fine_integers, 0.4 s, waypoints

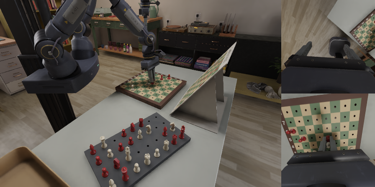R 538 -118 71, 14 -11 -98, -60 -80 0, 11. L 504 309 289, 0 0 -100, 0 -100 0, 110. Base. Camera 492 -877 468, -3 84 -55, 100 2 -2
53814,-11846,7101,29183,-9669,2546,1118,50383,30915,28879,31408,1,-30,11000,0,0,0

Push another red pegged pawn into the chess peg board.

53953,-11776,5251,29189,-9679,2549,18,50388,30937,28866,31414,1,-16,11000,-12,-6,-3
